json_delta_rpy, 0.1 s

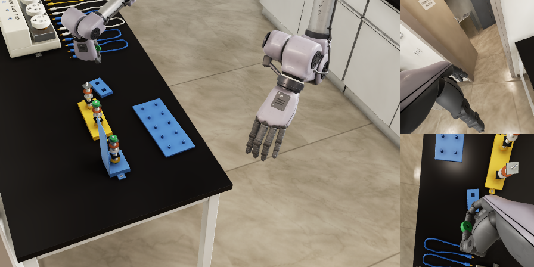R 194 -543 155, -76 -38 -53, 41 35 -84, 10, tips 15 28 108, 22 61 110, 5 45 63, -12 43 56, -28 40 51. L 494 296 420, 0 0 -100, -100 0 0, 96, tips 15 12 123, 26 -105 124, 5 -106 125, -16 -106 122, -40 -102 103. Base. Camera 1338 602 1285, -62 -36 -70, -55 84 5

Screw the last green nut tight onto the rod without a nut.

{"right": {"position": {"x": 11.4, "y": 5.4, "z": 2.4}, "rotation": {"roll": 5.7, "pitch": 0.0, "yaw": 6.5}, "grip": 0.00}}
